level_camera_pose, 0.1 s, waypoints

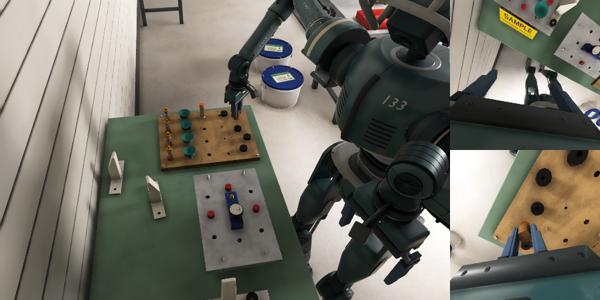R 57 849 1032, 0 100 0, -55 0 -84, 24. L 260 549 300, 0 100 0, -41 0 91, 110. Base. Camera 902, 1 72 70, 100 -2 0
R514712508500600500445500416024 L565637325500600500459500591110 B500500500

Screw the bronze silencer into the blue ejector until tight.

R514705501499600500457500410016
